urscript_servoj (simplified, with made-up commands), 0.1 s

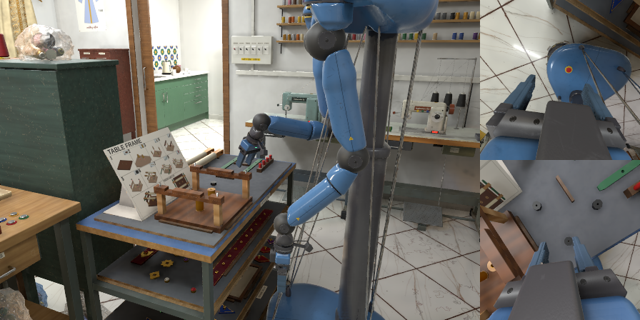R joints -22 -20 123 -23 -88 58, 373 -194 924, 37 -28 -89, -62 -78 -1, 50. L joints 1 -23 69 0 -46 -1, 176 216 623, 0 0 -100, 0 -100 0, 94. Torso joints 777. Base. Camera 154 1357 1436, 14 -94 -30, -99 -15 0
right: servoj([-0.3769, -0.3503, 2.1491, -0.4035, -1.5395, 1.0099])
right: rq_move(121)
left: servoj([0.0112, -0.4051, 1.2122, 0.0033, -0.8036, -0.0156])
left: rq_move(0)
set_torso([0.777])
set_base([0.000, 0.000, 0.0000])

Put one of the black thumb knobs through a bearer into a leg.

right: servoj([-0.3363, -0.3662, 2.0529, -0.3990, -1.4589, 1.0684])
set_base([0.000, 0.000, 0.0002])
